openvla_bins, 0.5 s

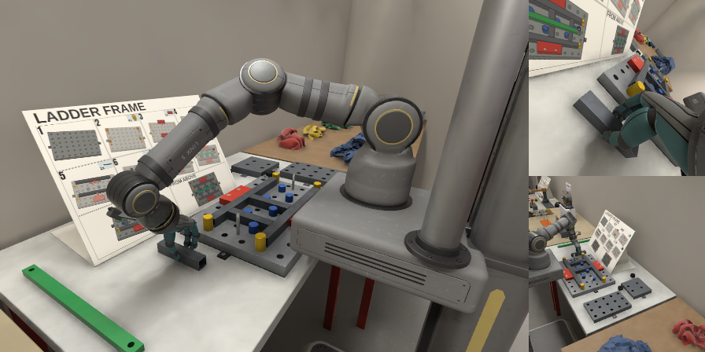R -181 168 627, -3 93 37, 48 -31 82, 19, tips 13 24 104, 19 56 105, 5 56 105. Base. Camera 388, 3 -93 -37

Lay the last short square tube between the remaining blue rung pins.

128 120 124 128 126 127 15 128 128 128 128 127 128 128 128 128 128 128 128
